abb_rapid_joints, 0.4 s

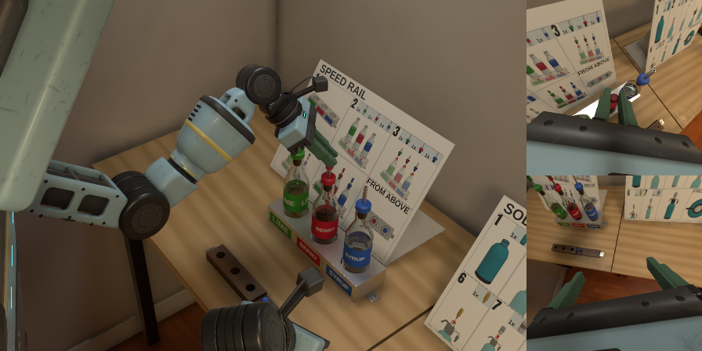R joints 63 30 -52 126 -134 88 33, 441 -51 1070, 50 42 -76, 65 -76 0, 110. L joints 54 11 16 79 24 -91 143, 640 362 1026, 62 -27 -74, -41 -91 -1, 14. Torso joints 505. Base. Camera 247 -536 1794, 21 74 -64, 96 -28 0
T_ROB_R: MoveAbsJ [62.6,29.5,-51.6,125.9,-133.8,88.1,32.9], vmax, fine, tool0;
T_ROB_R: g_MoveTo 110.0;
T_ROB_L: MoveAbsJ [54.1,11.0,16.0,79.3,24.5,-91.1,143.4], vmax, fine, tool0;
T_ROB_L: g_MoveTo 13.8;
Set_torso [505.4];
Set_base [0.0,0.0,0.0];

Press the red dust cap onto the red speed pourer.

T_ROB_R: MoveAbsJ [63.1,29.4,-51.4,126.2,-133.7,88.5,33.0], vmax, fine, tool0;
T_ROB_L: MoveAbsJ [54.9,11.0,15.6,79.2,23.7,-92.6,143.9], vmax, fine, tool0;
T_ROB_L: g_MoveTo 27.8;
Set_torso [504.4];
Set_base [-0.2,0.0,0.0];
